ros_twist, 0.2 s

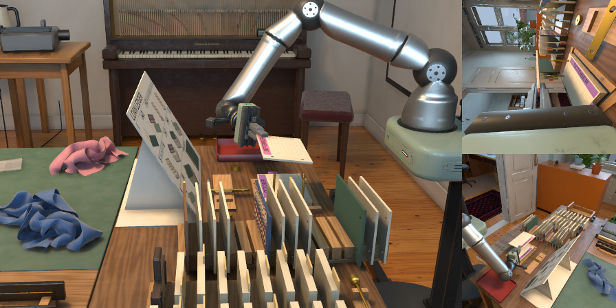R 534 149 133, -34 94 -4, 11 0 -99, 4. Base. Camera 689 1434 575, -5 -93 -35, -100 6 1

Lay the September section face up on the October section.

twist: {linear: {x: -0.016, y: -0.018, z: -0.081}, angular: {x: -0.02, y: 0.39, z: 0.00}}
gripper: {position: 0.000}
cmd_vel: {linear: {x: 0.000, y: 0.000}, angular: {z: 0.00}}
